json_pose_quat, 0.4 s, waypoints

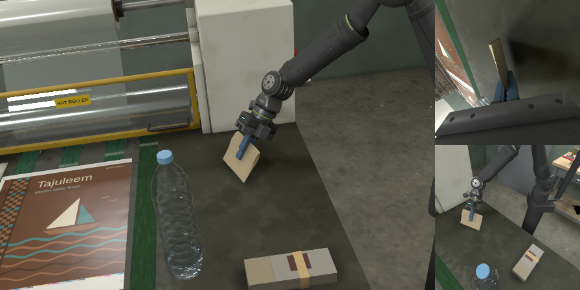R 562 298 53, 24 53 -82, -34 -74 -58, 2. Camera -194 1191 852, 58 -61 -54, -77 -63 -10
{"arm": {"position": [0.562, 0.298, 0.053], "rotation": [0.297, -0.931, 0.204, -0.063], "gripper": 0.002}}

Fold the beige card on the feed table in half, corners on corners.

{"arm": {"position": [0.564, 0.302, 0.035], "rotation": [0.412, -0.886, 0.194, -0.087], "gripper": 0.045}}
